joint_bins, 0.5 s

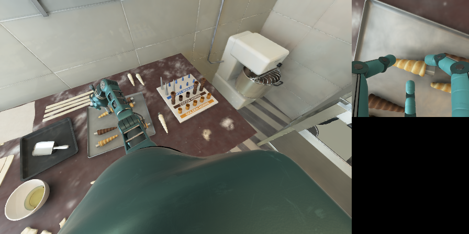R joints -6 49 52 47 -73 106, 689 163 838, 22 17 -96, -26 -94 -23, 59, tips 0 -38 152, 33 19 152, -33 19 152. Torso joints 594. Base. Camera 89 -32 1472, 44 -24 -86, -48 -88 0

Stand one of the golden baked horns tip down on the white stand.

128 131 100 135 144 108 86 128 132 128 125 127 128 131 126 128 128 128 128 128
